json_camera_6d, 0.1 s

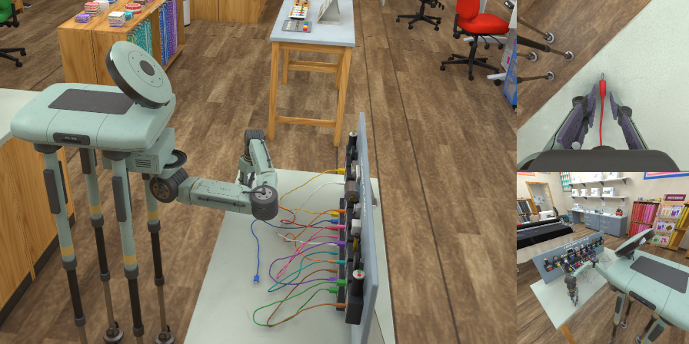R -49 60 2284, -13 79 60, 77 -31 56, 24. Base. Camera 1259, 3 -86 -52
{"arm": {"position": [-0.049, 0.060, 2.284], "rotation": [-0.630, -0.535, 0.563, 0.766, -0.308, 0.565], "gripper": 0.024}, "base": [0.000, 0.000, 0.000]}

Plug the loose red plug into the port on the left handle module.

{"arm": {"position": [-0.049, 0.067, 2.289], "rotation": [-0.630, -0.535, 0.563, 0.766, -0.309, 0.564], "gripper": 0.024}, "base": [0.000, 0.000, 0.000]}
